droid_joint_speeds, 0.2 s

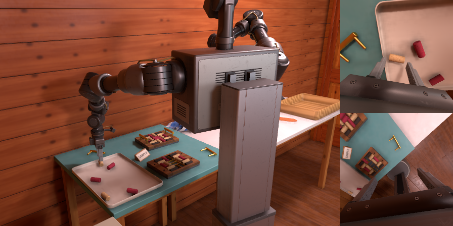R joints 120 26 -113 137 -65 12 -146, 380 -180 352, 0 0 -100, -27 -96 0, 110. L joints 80 28 -128 56 -48 15 -147, 598 384 54, 0 0 -100, -100 5 0, 55. Torso joints 915. Base. Camera -851 641 766, 86 -40 -32, -43 -90 -1

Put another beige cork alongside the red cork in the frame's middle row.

[0.00, 0.00, 0.00, 0.00, 0.00, 0.00, 0.00, 0.00, -0.14, -0.05, -0.01, -0.16, 0.09, 0.02, 0.01, 0.50, 0.000, 0.000, 0.000, 0.00]
